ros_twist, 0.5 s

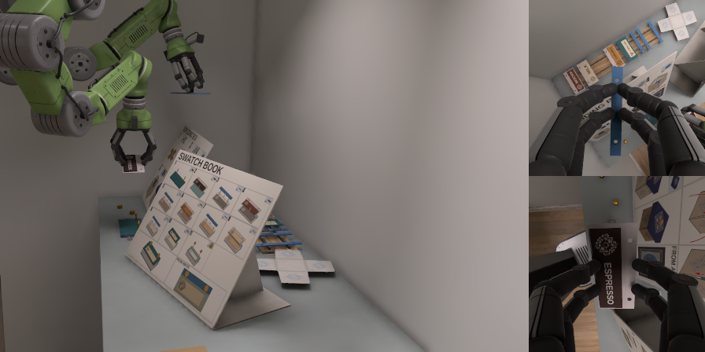R 312 -1 212, 6 16 -99, 93 -37 0, 38, tips 18 -27 146, 18 26 146, -18 27 146, -18 -29 146. L 538 62 411, 26 -36 -90, -82 -58 0, 0, tips 18 7 146, 18 -6 146, -18 -10 147, -18 9 147. Base. Camera -270 -1298 496, 62 76 -22, 78 -62 6

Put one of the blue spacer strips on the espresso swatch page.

right_twist: {linear: {x: -0.070, y: 0.030, z: -0.189}, angular: {x: -0.27, y: 0.10, z: 0.05}}
right_gripper: {position: 0.023}
right_thumb: {thumb_x: 0.000, thumb_y: 0.000, thumb_z: 0.000}
right_index: {index_x: 0.000, index_y: 0.000, index_z: 0.000}
right_middle: {middle_x: 0.000, middle_y: 0.000, middle_z: 0.000}
right_ring: {ring_x: 0.000, ring_y: 0.000, ring_z: 0.000}
left_twist: {linear: {x: 0.000, y: 0.000, z: 0.000}, angular: {x: 0.00, y: 0.00, z: 0.00}}
left_gripper: {position: 0.000}
left_thumb: {thumb_x: 0.000, thumb_y: 0.000, thumb_z: 0.000}
left_index: {index_x: 0.000, index_y: 0.000, index_z: 0.000}
left_middle: {middle_x: 0.000, middle_y: 0.000, middle_z: 0.000}
left_ring: {ring_x: 0.000, ring_y: 0.000, ring_z: 0.000}
cmd_vel: {linear: {x: 0.000, y: 0.000}, angular: {z: 0.000}}
